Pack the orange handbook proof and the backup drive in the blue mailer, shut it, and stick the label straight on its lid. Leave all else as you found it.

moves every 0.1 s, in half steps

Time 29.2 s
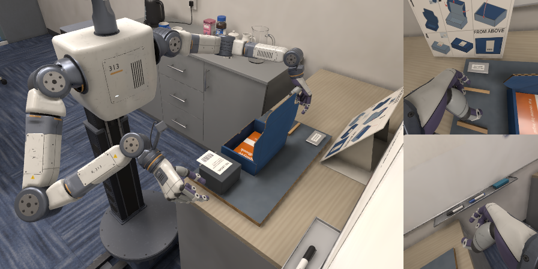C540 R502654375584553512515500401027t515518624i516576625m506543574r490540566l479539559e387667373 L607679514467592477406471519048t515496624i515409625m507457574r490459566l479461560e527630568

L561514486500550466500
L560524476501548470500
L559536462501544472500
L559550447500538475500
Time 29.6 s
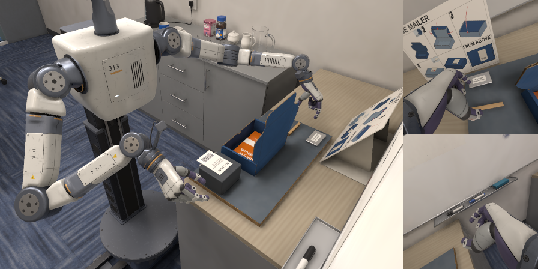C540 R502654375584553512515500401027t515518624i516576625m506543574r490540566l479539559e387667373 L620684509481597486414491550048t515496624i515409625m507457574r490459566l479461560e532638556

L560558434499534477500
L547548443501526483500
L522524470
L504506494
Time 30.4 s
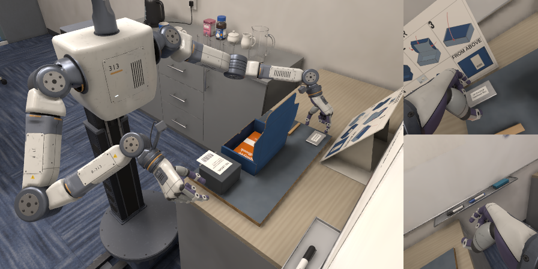C540 R502654375584553512515500401027t515518624i516576625m506543574r490540566l479539559e387667373 L630694499490599488424500565048t515496624i515409625m507457574r490459566l479461560e538642539

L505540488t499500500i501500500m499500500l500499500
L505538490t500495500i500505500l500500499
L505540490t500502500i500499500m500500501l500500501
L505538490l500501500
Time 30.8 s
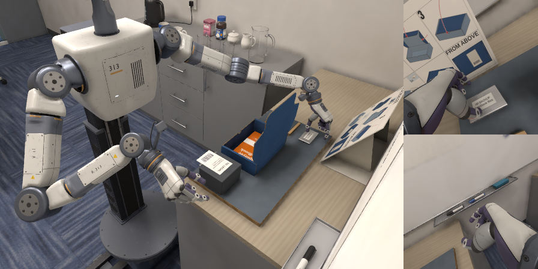C540 R502654375584553512515500401027t515518624i516576625m506543574r490540566l479539559e387667373 L631702496490599488424500565043t515493625i515413625m506457574r490459566l479461559e539644532

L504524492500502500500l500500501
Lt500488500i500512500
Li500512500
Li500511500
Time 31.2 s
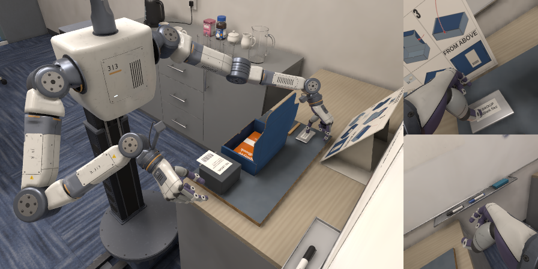C540 R502654375584553512515500401027t515518624i516576625m506543574r490540566l479539559e387667373 L631702496490599489425499566043t514496624i515420626m506457574r490459566l479461560e541642529

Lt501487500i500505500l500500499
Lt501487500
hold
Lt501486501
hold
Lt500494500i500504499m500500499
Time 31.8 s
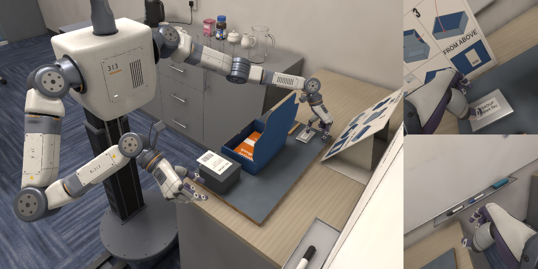C540 R501654375584553512515500401027t515518624i516576625m506543574r490540566l479539559e387667373 L631702496489599490424499566039t515495625i515425626m506457574r490459566l479461559e541642529

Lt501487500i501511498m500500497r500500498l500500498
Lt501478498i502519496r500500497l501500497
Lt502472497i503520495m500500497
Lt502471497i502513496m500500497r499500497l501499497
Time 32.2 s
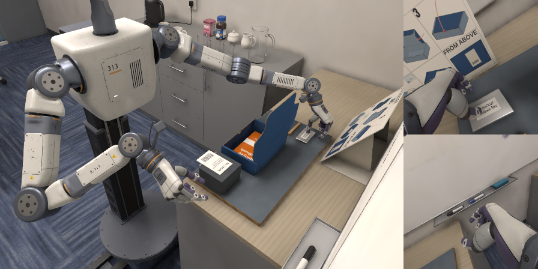C540 R501654375584553512515500401027t515518624i516576625m506543574r490540566l479539559e387667373 L631702496489599490424499566029t515492624i517439623m506457572r491459563l479461557e541642529

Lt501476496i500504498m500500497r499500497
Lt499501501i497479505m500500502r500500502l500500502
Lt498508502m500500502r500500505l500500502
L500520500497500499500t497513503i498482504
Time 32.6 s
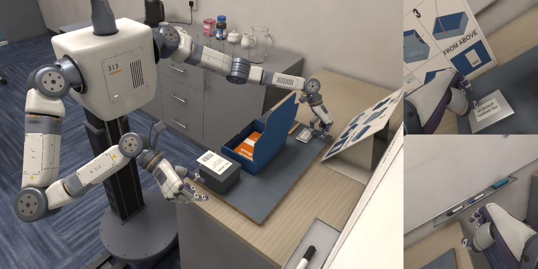C540 R502654375584553512515500401027t515518624i516576625m506543574r490540566l479539559e387667373 L631703495490599489425500566013t516472622i516432625m507457571r490460564l479461557e541642529

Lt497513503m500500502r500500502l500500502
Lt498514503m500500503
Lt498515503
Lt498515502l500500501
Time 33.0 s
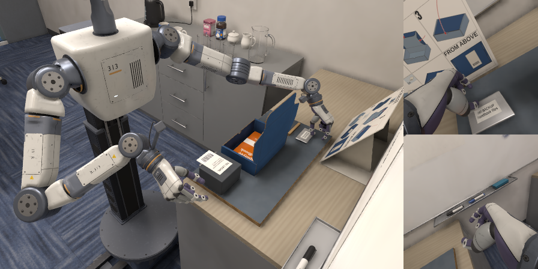C540 R502654375584553512515500401027t515518624i516576625m506543574r490540566l479539559e387667373 L632702495491599488424501565020t515477624i515426625m507457574r490460566l479461559e541642529

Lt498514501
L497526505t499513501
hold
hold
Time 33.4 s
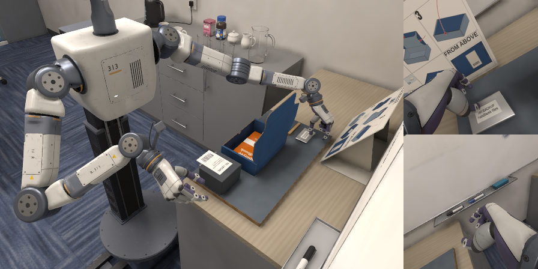C540 R502654375584553512515500401027t515518624i516576625m506543574r490540566l479539559e387667373 L632702495491599488424501565027t515483625i515426625m507457574r490460566l478461559e541642529

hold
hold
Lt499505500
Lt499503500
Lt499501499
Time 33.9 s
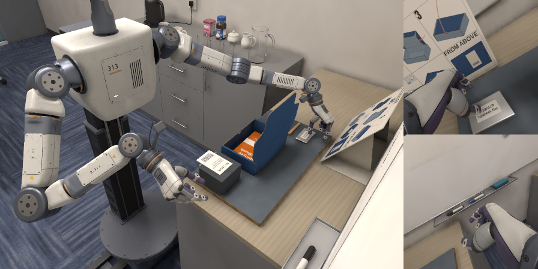C540 R502654375584553512515500401027t515518624i516576625m506543574r490540566l479539559e387667373 L631702495490599488424500565030t515487625i515426625m507457574r490460566l478461559e541642529

L497522505t499509499i500491500
L497508505t499517498i500485500
L494492506t499519498
L487484513499498498500t499517498
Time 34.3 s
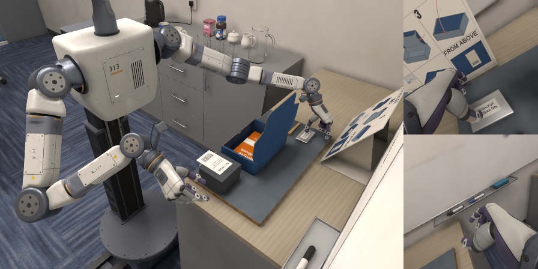C540 R503654375584553512515500401027t515518624i516576625m506543574r490540566l479539559e387667373 L631701496490599489424500565053t514502623i515412625m507457574r490460566l478461559e540643532

L478482516501498497500t500502500
L470486518503498497500t501493501
L470492516503500497500t501491502
L470494518503500497500
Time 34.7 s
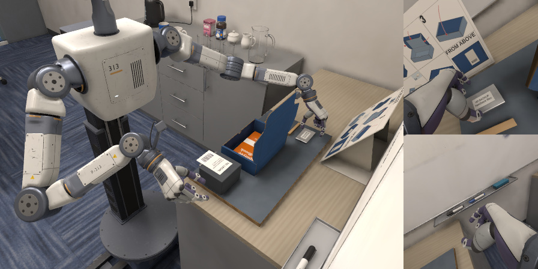C540 R502654375584553512515500401027t515518624i516576625m506543574r490540566l479539559e387667373 L625699500492599491424500565049t515498624i515411625m507457574r490460566l478461559e535646543

L471496520503500497500
L470494518
L471494516502498499500t500499500e481488544
L482496510502498499500
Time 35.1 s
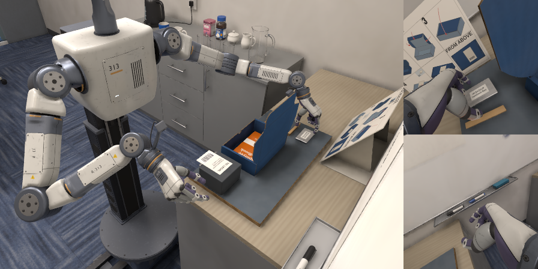C540 R502654375584553512515500401027t515518624i516576625m506543574r490540566l479539559e387667373 L619698503494600493423500564047t515496625i515411625m507457574r490460566l478461559e530645553

L493500504502500499500
hold
hold
hold
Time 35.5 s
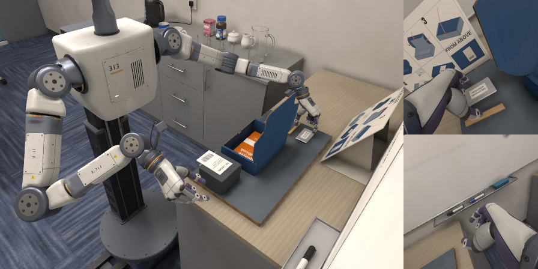C540 R502654375584553512515500401027t515518624i516576625m506543574r490540566l479539559e387667373 L619698504494600493423500564047t515496625i515411625m507457574r490460566l478461559e529644554

L505510488
L510524478
L510536478500502500500
L506538487
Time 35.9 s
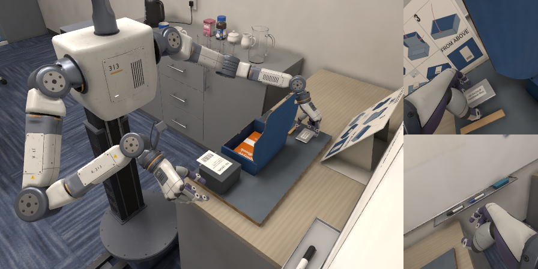C540 R502654375584553512515500401027t515518624i516576625m506543574r490540566l479539559e387667373 L621703500494600493424500565047t515496625i515411625m507457574r490460566l478461559e530647550

L503526495
hold
hold
L498502501t500496500i500506500
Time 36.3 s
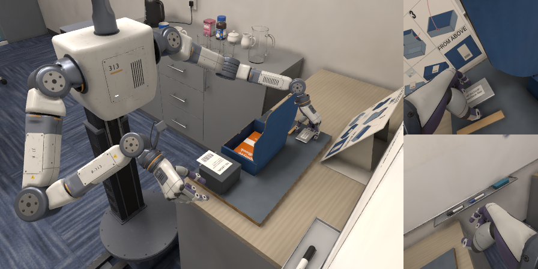C540 R502654375584553512515500401027t515518624i516576625m506543574r490540566l479539559e387667373 L621705500494600493424500565047t515496625i515411625m507457574r490460566l478461559e531648548

Lt500490500i500512500
Li500512500
R500500500 Lt501490500i500506500
Lt500491500i500499500
Lt500497500i500505500
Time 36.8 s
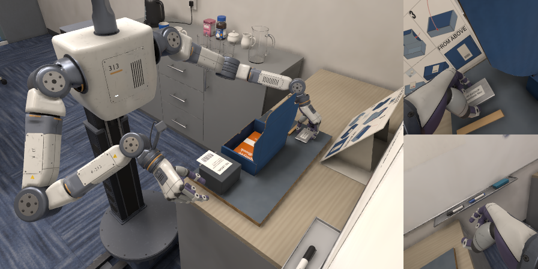C540 R502654375584553512515500401027t515518624i516576625m506543574r490540566l479539559e387667373 L620705500494600493424500565035t515488625i515420626m507457574r490460566l478461559e531648548

Lt501489499i501515498m500500497r500500498l501500498
Lt501482497i502525495r500500497
Lt502479497i503524495m500500497l501500497
Lt502475496i503524495m500500497r500500497
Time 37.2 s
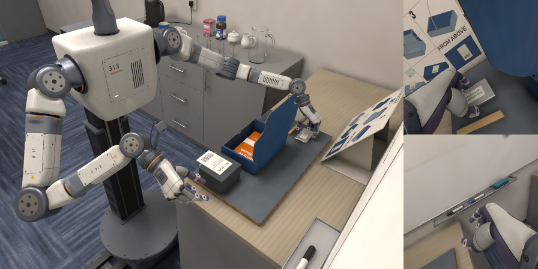C540 R502654375584553512515500401027t515518624i516576625m506543574r490540566l479539559e387667373 L621705500494600493424500565033t515488625i515424625m507457571r490460563l479461557e531648548

Lm500500497r500500497l501500498
Lm500500497l500500498
Lm500500497r500500497l500500498
hold
L499486504m500500497r500499497l500499498
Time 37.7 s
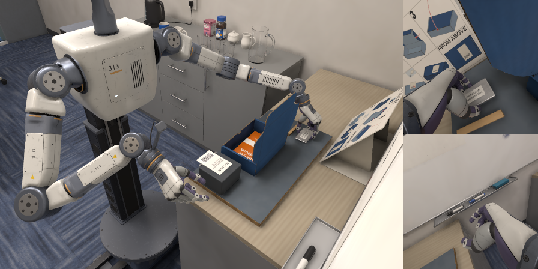C540 R502654375584553512515500401027t515518624i516576625m506543574r490540566l479539559e387667373 L620705500494600493424500565033t515488625i515424625m507457567r490460560l479461554e530648548

L499458515
L488436529500504500500m500500497r500499498l500499498
L468436544500512500500
L448444555498518501500t501475496m500499498r499499498l500499498
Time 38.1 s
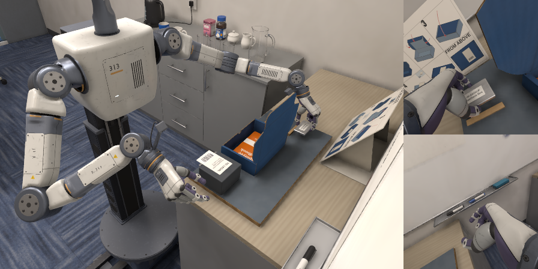C540 R502654375584553512515500401027t515518624i516576625m506543574r490540566l479539559e387667373 L618695505494600494426500567033t515488625i515424626m507457564r491459557l479459552e529643557

L438452562499522503500
L432458556499524503500
L430462542499526503500
L428468524499526503500
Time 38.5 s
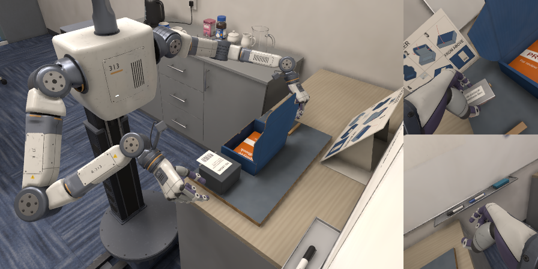C540 R502654375584553512515500401027t515518624i516576625m506543574r490540566l479539559e387667373 L604686516492600494438500579033t514488625i515424626m507456563r490458556l478459551e520634572

L429474502499526503500
L427482477499526503500
L429490456499524503500
L428498441499524503500
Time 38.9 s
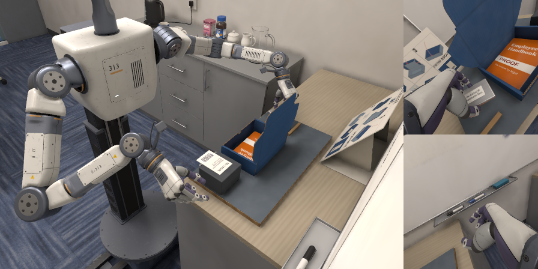C540 R502654375584553512515500401027t515518624i516576625m506543574r490540566l479539559e387667373 L591682514491599495452500588033t514488625i515424626m507456563r490458556l478459551e514635577

L429500431499524503500e497500503
L430506422499522503500
L436510420501518502500
L439518417498516501500
